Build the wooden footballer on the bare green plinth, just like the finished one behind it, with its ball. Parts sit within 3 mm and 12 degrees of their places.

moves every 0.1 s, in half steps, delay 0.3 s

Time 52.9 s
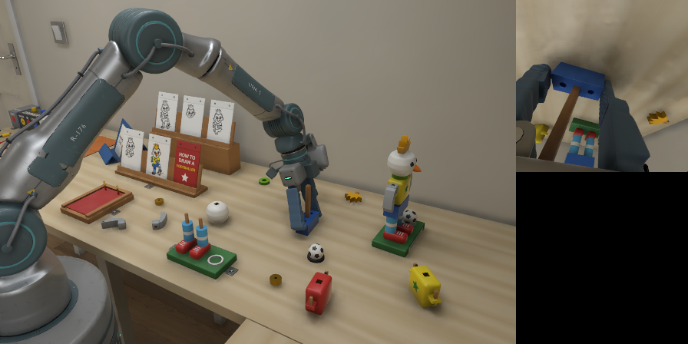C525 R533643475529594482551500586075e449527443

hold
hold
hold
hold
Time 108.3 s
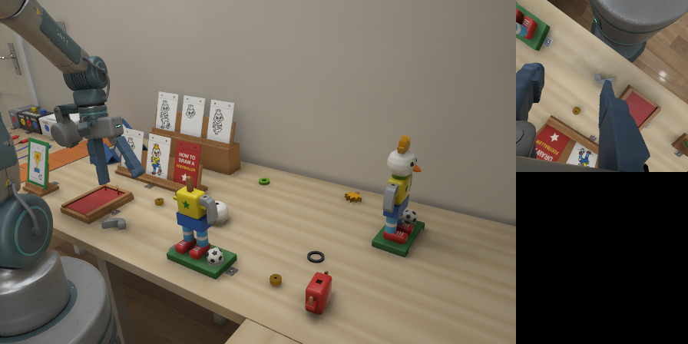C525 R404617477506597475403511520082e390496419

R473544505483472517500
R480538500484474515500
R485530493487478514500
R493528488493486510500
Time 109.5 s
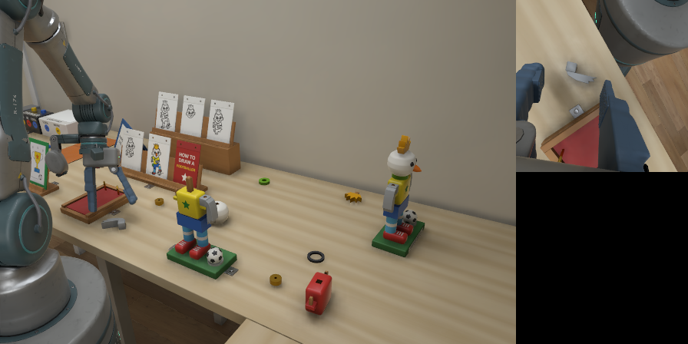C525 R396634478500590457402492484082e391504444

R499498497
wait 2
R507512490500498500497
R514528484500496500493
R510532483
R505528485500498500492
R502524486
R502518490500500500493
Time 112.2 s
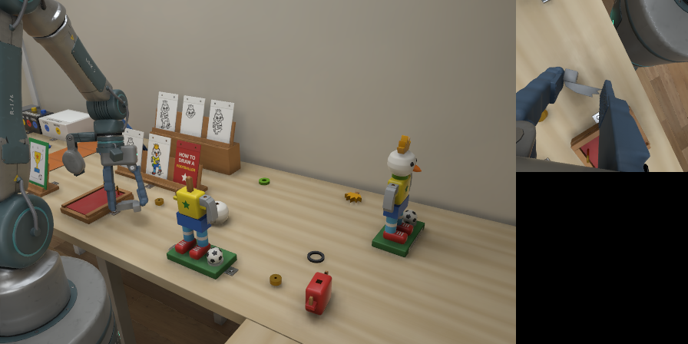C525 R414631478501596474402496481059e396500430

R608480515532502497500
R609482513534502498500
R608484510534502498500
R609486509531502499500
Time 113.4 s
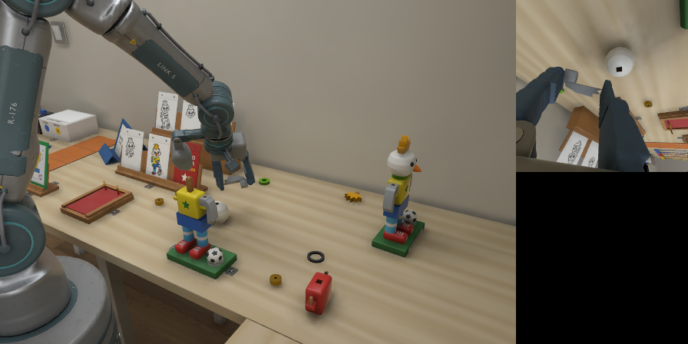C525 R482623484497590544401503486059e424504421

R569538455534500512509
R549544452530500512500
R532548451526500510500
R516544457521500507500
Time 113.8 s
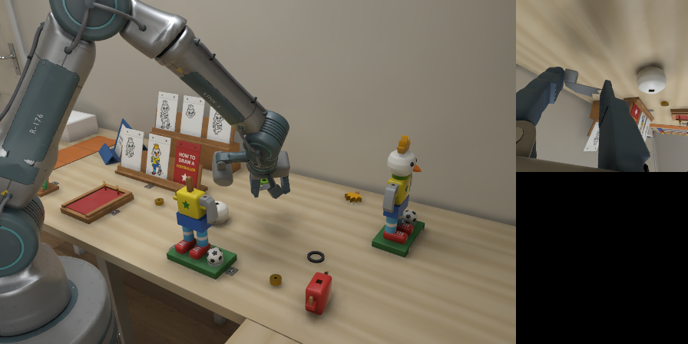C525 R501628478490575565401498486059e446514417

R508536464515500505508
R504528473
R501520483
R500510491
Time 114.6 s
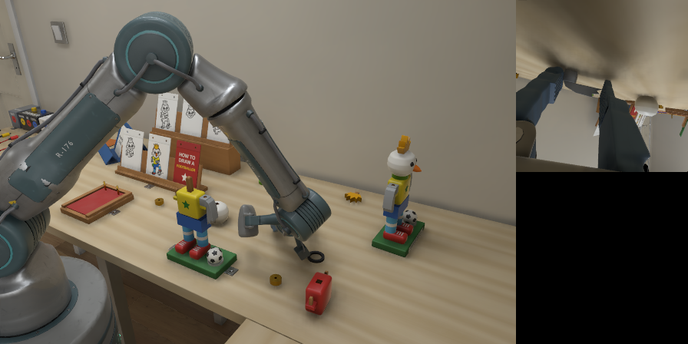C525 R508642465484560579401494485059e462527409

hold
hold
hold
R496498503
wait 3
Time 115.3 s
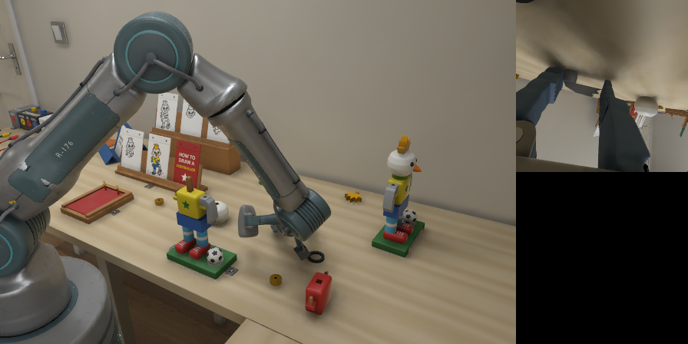C525 R508642465484560578401494485059e461527409

R497498501500500500516
hold
hold
hold
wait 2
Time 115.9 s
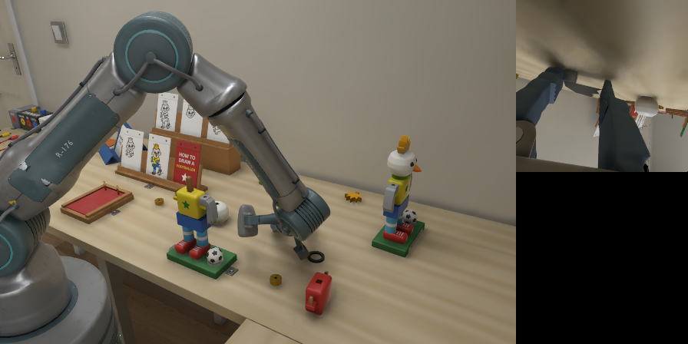C525 R508642465484560578401494485067e461527409

R496498500
R489498499
R487496499
hold
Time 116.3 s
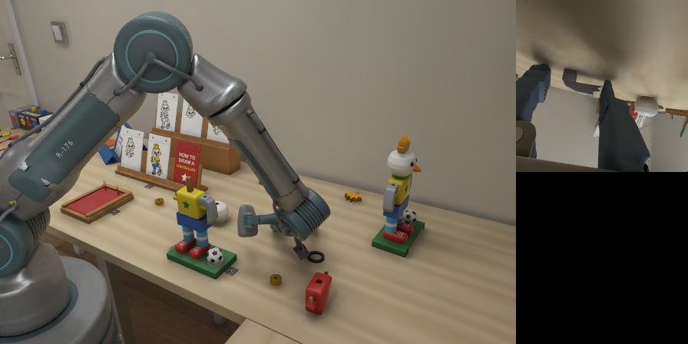C525 R508642465484560578401494485075e461527409

R498498499
hold
hold
R500486485
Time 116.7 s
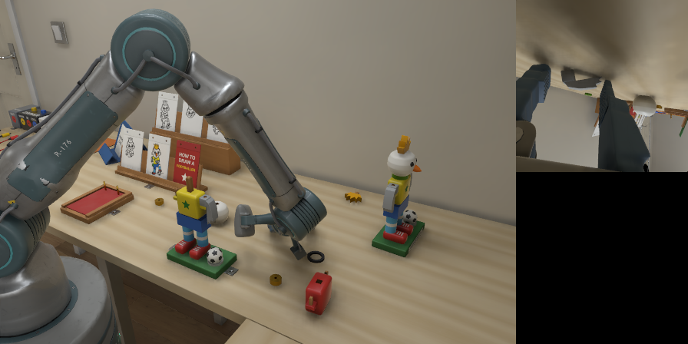C525 R507642465484560578401494485075e461526409

R503476470497496496500
R503476470493490490500
R501484483488482483500
R503490493486476478500
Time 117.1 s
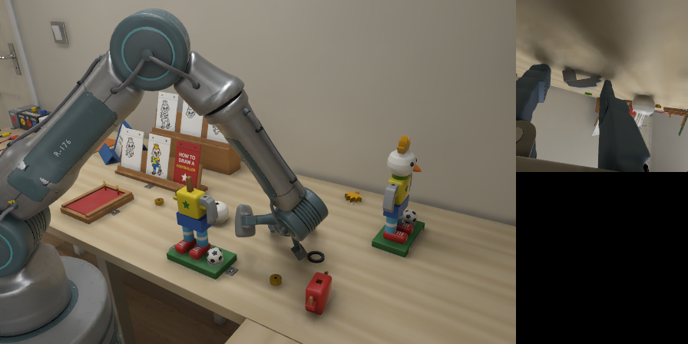C525 R507639462484561578401494484075e460525407

R504490495486472478500
R505488498485472480500
R506488501485472480500
R510488502487470481500
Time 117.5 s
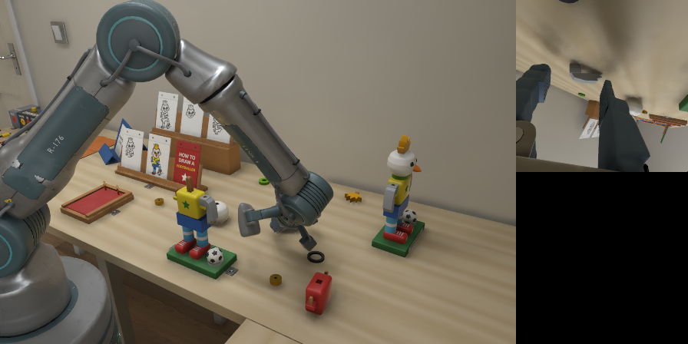C525 R508637459481570569405506469075e456522408

R510490502486470482500
R509490504486470482500
R509488504488468483483
R511488505487468485500
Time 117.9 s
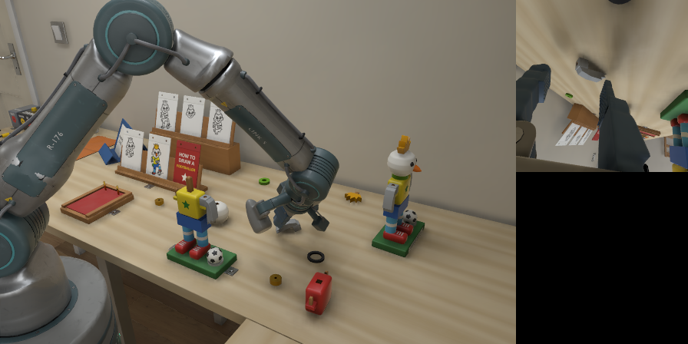C525 R510635459478579557416514448075e455521412

R511488505488468488467
R510488507488466488500
R511490505487466490500
R510490507489466490500
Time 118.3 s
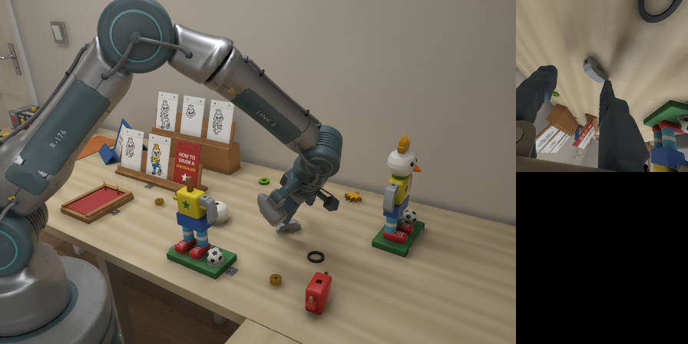C525 R513633460475586544432516428044e454521416

R511490505488466492500
R509490504490464493500
R508490506489464495500
R508492506490464498500
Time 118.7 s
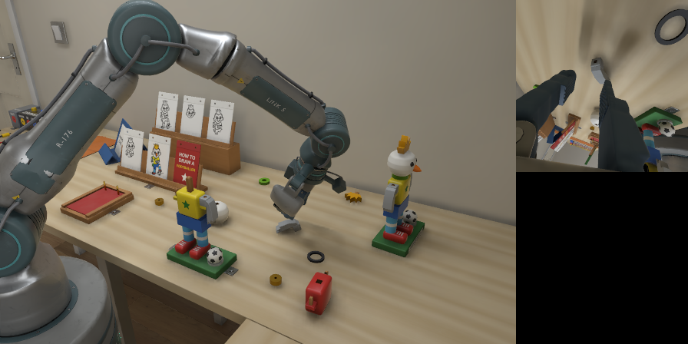C525 R516631461471591529454513412042e456523421

R508494506490464498500
R505498503490464498500
R502500501491466500500
R498504499493470501500
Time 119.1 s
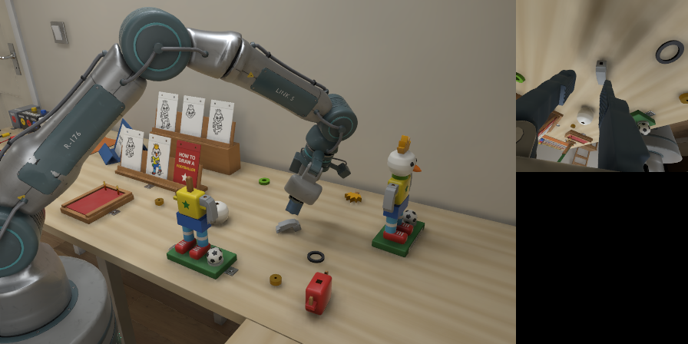C525 R518630463468594513480507402042e458527426

R496508500495476502500
R492512498496484500500
R490518498497490501500
R492512498
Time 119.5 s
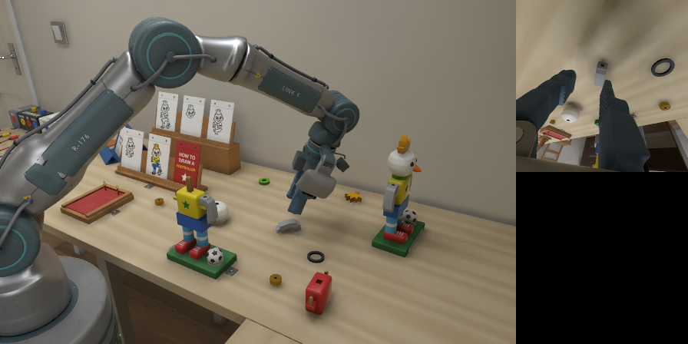C525 R518631463466594501502501400042e460531431

R498504499500498500500
hold
R498496499
hold
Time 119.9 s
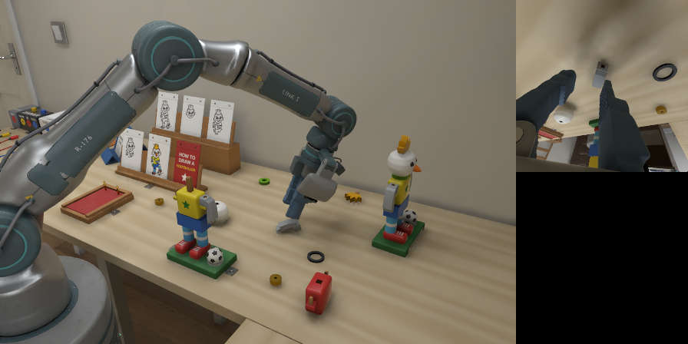C525 R517634463465594498507500400042e460532432

hold
R499498497
R499496497
R499496497
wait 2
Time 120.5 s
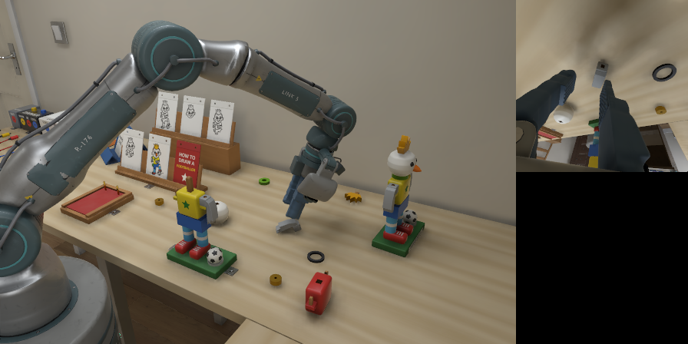C525 R517634463465594498507500400042e460532432

R501510494500500500496
R503522488500500500493
R496530489
R488532497501500498497
R486528502
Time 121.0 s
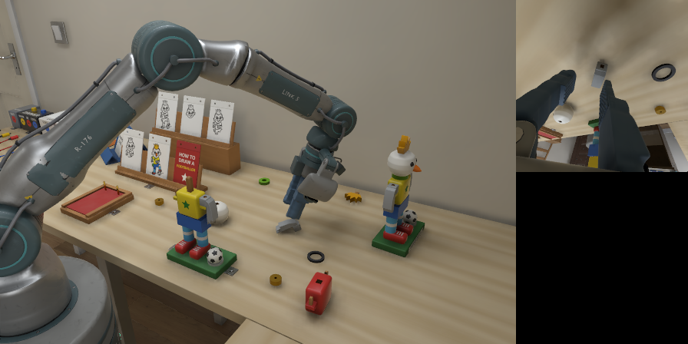C525 R518635462465594498507500400035e461533431

R489520504500500500493
R494510504
R496502503
hold
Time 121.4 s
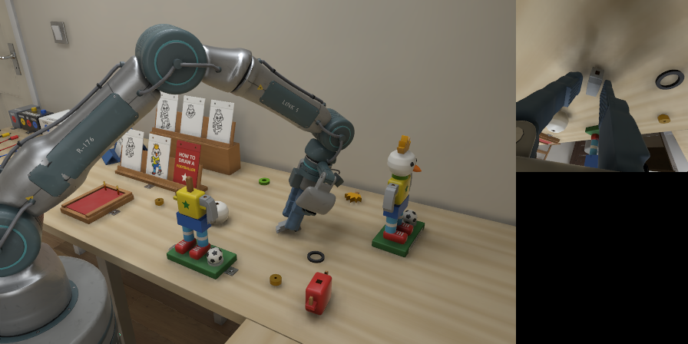C525 R516642461466594498507500400028e462534432

R498498499500500500485
R498498499
hold
hold
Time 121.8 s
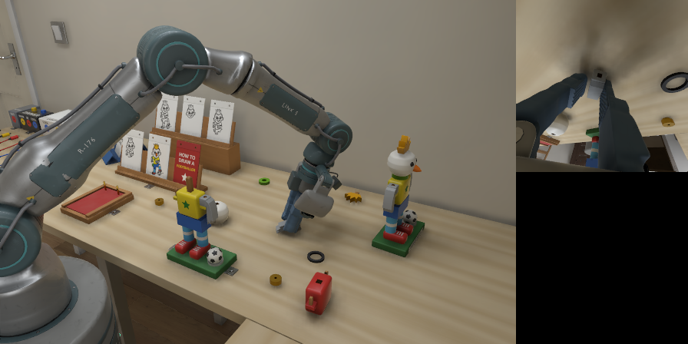C525 R516643462465594498507500400021e462534432

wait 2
R498474499501504494500
R496450500501508487500
R486432502502512477500
R474430503502516472500
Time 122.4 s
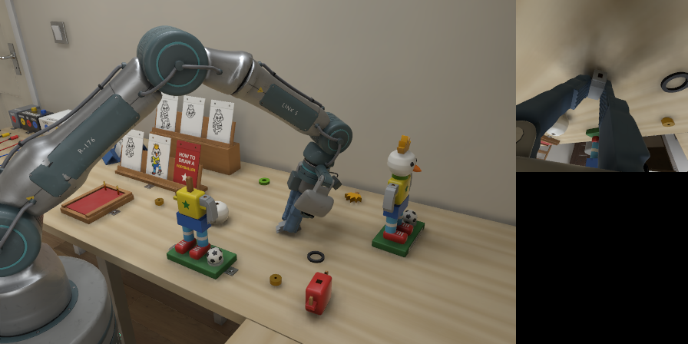C525 R516643462465594498507500400019e461533432

R461426504504518469500
R449426501504518469500
R439426498502518468500
R431428497501520470500
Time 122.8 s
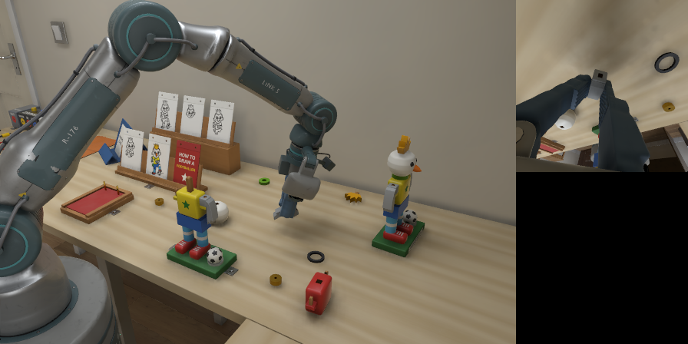C525 R512629463482598502497501400019e445516427

R426432494500520471500
R421434490497518472500
R416438485494518471500
R414442482491520472500
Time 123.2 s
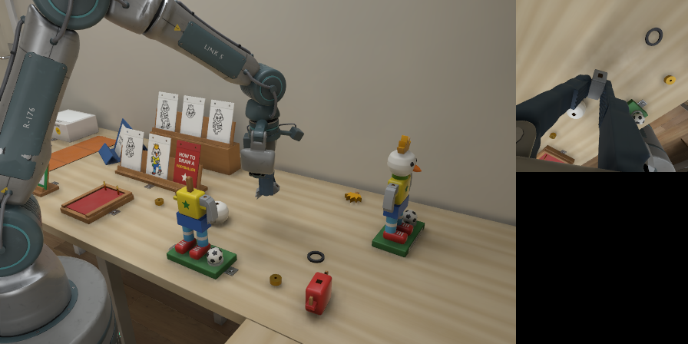C525 R499614463507600504483505402019e419501419

R411448478490520473500
R410454476488520474500
R411464474485520475500
R413474473483520475500
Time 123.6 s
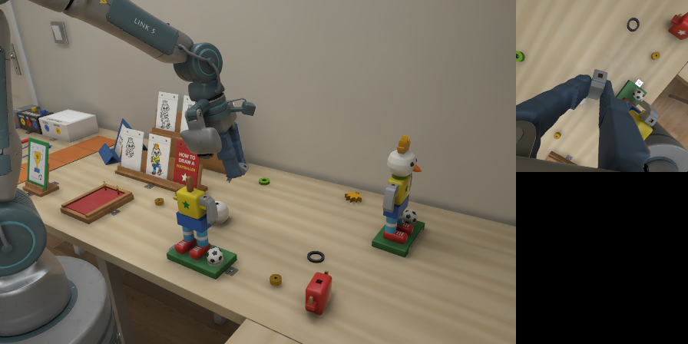C525 R481602460529596497471506405019e395495407

R419486471481520474500
R426498470481520475500
R438512473481518478500
R451524477483516479500
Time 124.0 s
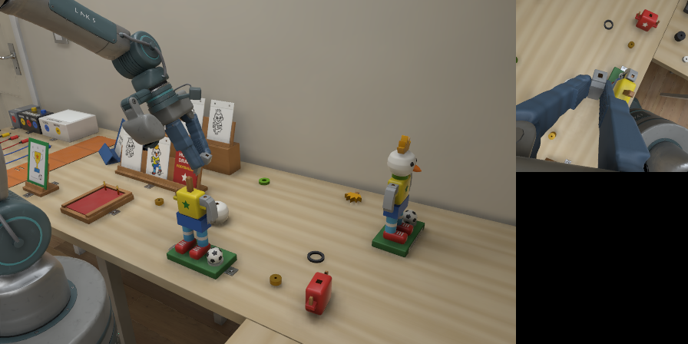C525 R463595454546587483459504409019e384495396

R467534485485514480500
R483538490488512483500
R492536494491508491500
R497530496
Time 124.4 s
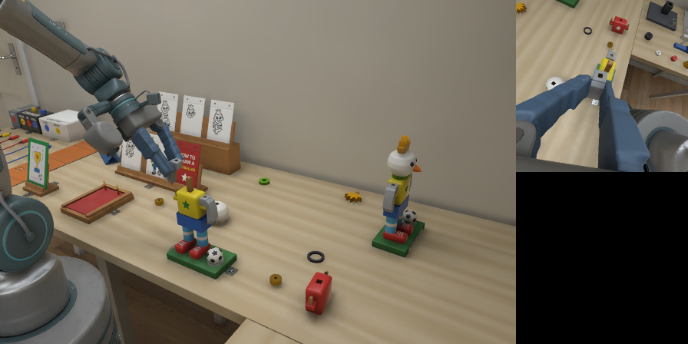C525 R451598449558574467449501414019e388495401

R499518497500502500500
hold
R497498496
hold
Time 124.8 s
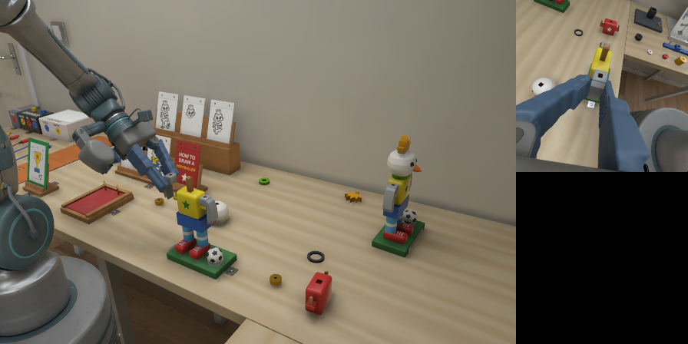C525 R449606449560569460445500417019e390495410

hold
hold
R499498497
hold
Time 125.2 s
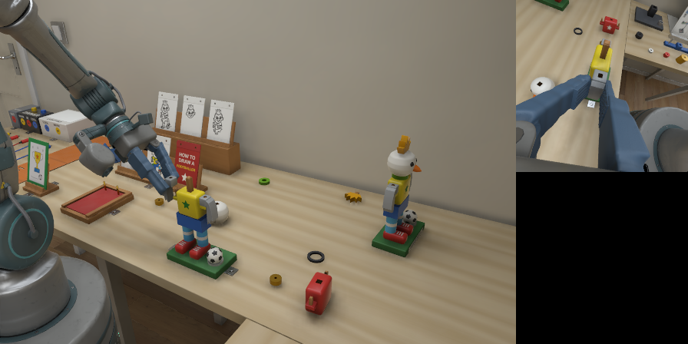C525 R449606449560569460444500417019e390495410

hold
R501500498
R505500498
R508500497498498499500
R507500494
R505502494500500500500
R506502492
R505502494
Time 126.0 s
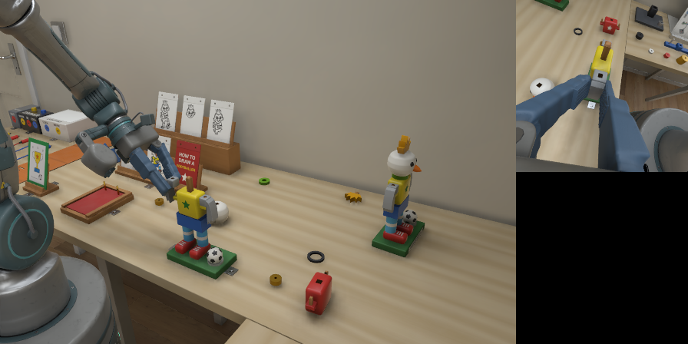C525 R451607449561569460445500416019e391495411

R502504496
R499506497
R498508499
R499510497
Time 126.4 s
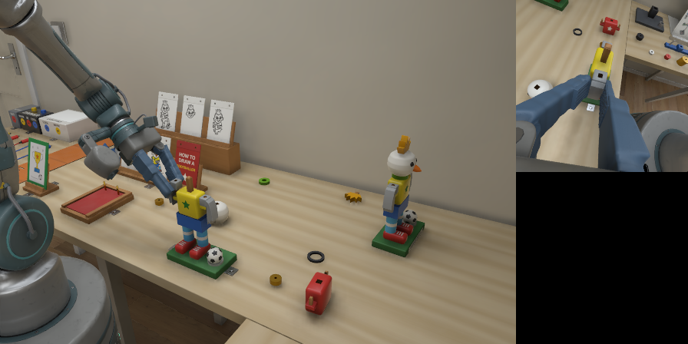C525 R452608448560569460445500417019e391495412

R499508497
R499506497
R499508497
R499508497
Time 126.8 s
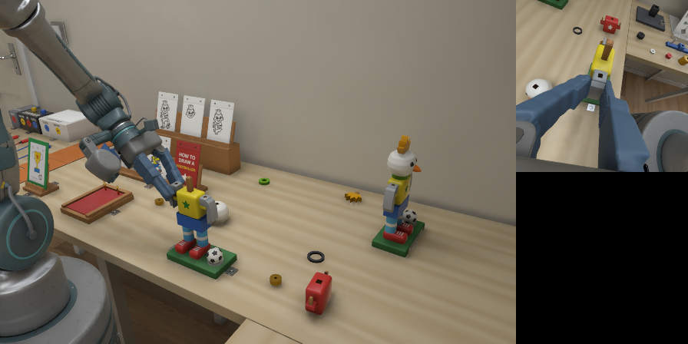C525 R452610448560569460445500417019e392496413

R499508497
R499506497
hold
R499498497500500500500
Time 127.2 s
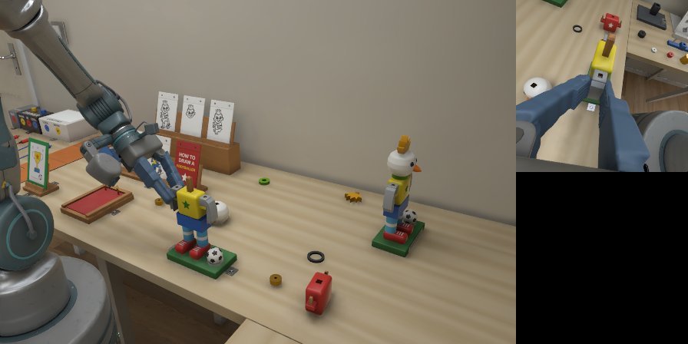C525 R452612448561569460445500417019e392496415

hold
hold
hold
hold
hold
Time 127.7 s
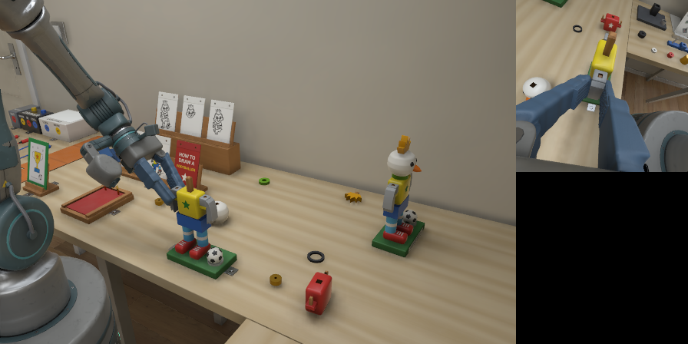C525 R452612448561568460445500417019e392496416

R499498497502500501510
R499498497502500501509
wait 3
R497498496
hold
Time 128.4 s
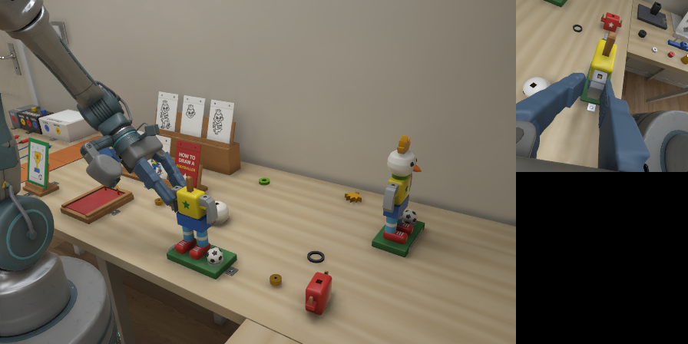C525 R452612448561569460445500417028e392496415

R498498495
R497498496
hold
hold
R496494500
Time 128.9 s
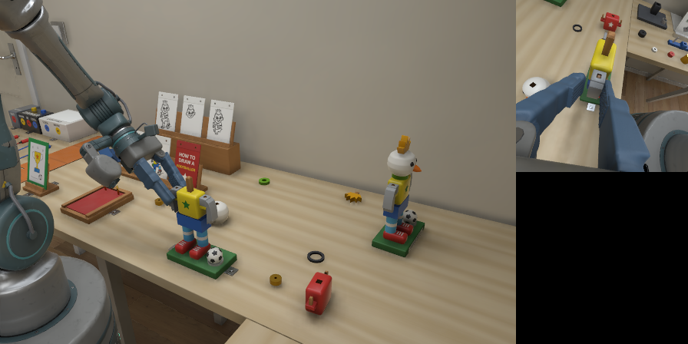C525 R452612447561569460445500417028e392496415

R481478509
R465460519502500501500
R466460530509498509500
R480470539518496517500
